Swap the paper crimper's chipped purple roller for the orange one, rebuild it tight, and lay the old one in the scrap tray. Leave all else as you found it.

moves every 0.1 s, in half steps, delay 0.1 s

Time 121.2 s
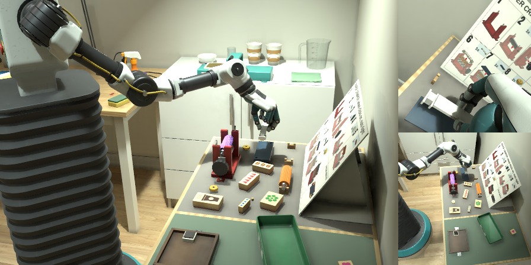C525 R548657594499600500597501475016t515532624i524562625m506563625r490542556l478542551e448609577

R497540501
hold
hold
hold
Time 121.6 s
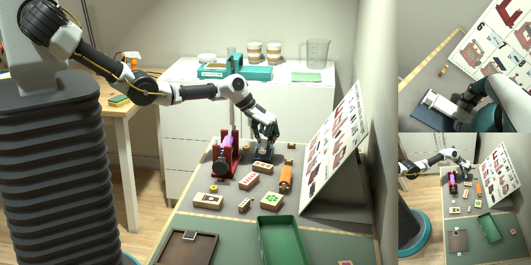C525 R548667594500600500597500475016t515532624i524562625m506563625r490542556l478542551e448609577

hold
R496506500
R496514500
R496518500
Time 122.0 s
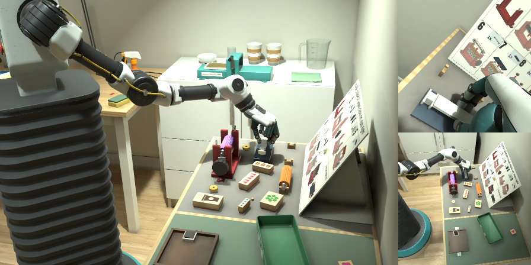C525 R548668594500600500597500475016t515532624i524562625m506563625r490542556l478542551e448609577

R497514501t501510498i499494499m500496499r500501500
R497508501t500503499i500498499m500499499r500501500
R497498501t500499500i500501500m500501500r500499500
Rt500497500i500504500m500503500r500499500
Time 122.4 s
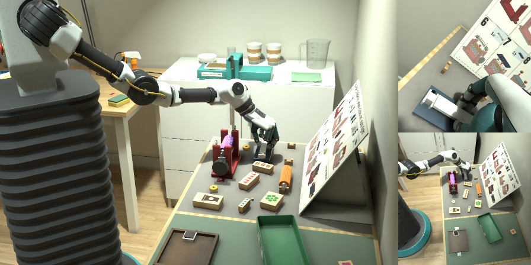C525 R548671594500600500597500475017t515531624i524562625m506563624r490543556l478542551e448608577

Rt500496500i500505500m500505500
Rt500494500i500506500m500506500r500499504l500498503
Rt500496500m500504500l501497505
Rr500499507l500499503
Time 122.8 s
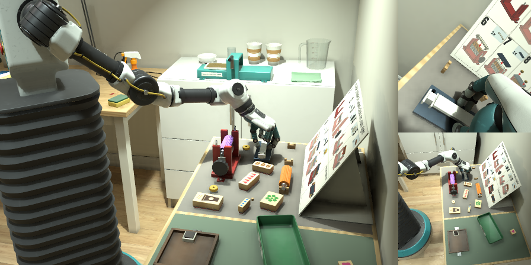C525 R548671594500600500597500475028t515526624i524568625m506569625r490541558l478541553e448609577

R497488501l501499505
R497474501r500500504
R499456502r500500502l501499504
R497442501r500500502
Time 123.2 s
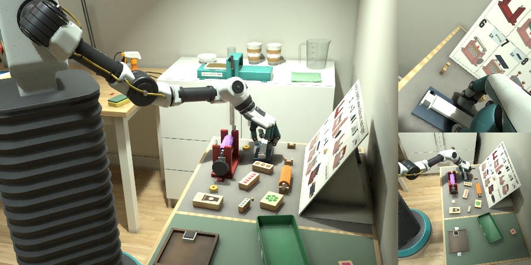C525 R548668594500600500597500475030t514524624i524570625m506570625r490540565l479539558e448609577

R497424501
R496404500
R483392493t501492500i500507500m500507500
R458400480
